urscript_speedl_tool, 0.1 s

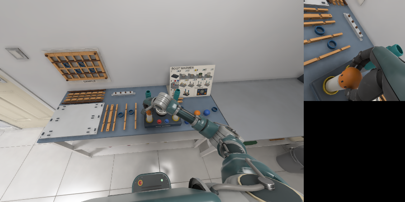R -22 590 387, 0 100 0, -58 0 81, 44, tips 12 16 124, 24 75 126, 5 75 125, -10 43 56, -22 42 51. Base. Camera 787, 0 78 62, 100 0 0

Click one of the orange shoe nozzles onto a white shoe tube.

speedl(in_tool([0.000, 0.000, 0.000, 0.00, 0.00, 0.00]), a=5)
rq_move(136)
set_thumb([-0.001, -0.009, 0.000])
set_index([0.000, 0.000, 0.000])
set_middle([0.000, 0.000, 0.000])
set_ring([0.000, 0.000, 0.000])
set_little([0.000, 0.000, 0.000])
set_base([-0.001, -0.002, 0.01])
